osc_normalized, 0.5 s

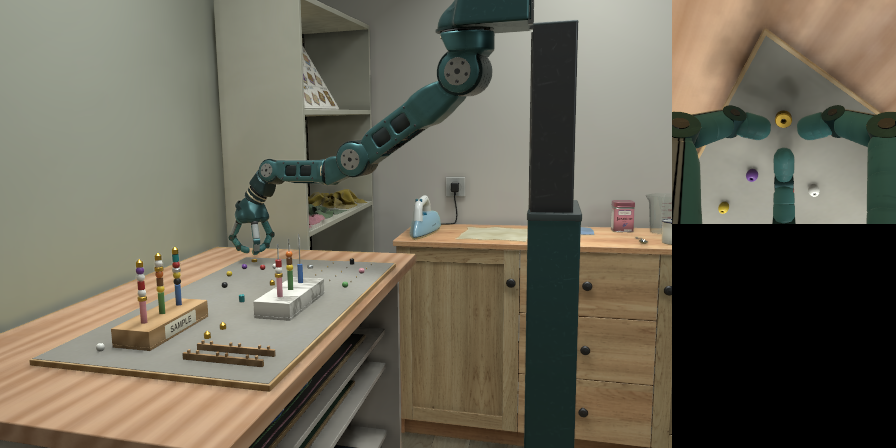R 683 -98 36, -1 0 -100, -100 -6 1, 27, tips 0 -22 136, 19 11 136, -19 11 137. Base. Camera -104 1545 405, 31 -94 -16, -95 -31 -3

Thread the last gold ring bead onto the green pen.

[0.008, -0.004, -0.049, 0.000, 0.000, 0.000, 0.64, 0.000, 0.000, 0.000, 0.000, 0.000, 0.000, 0.000, 0.000, 0.000, 0.000, 0.000, 0.000]
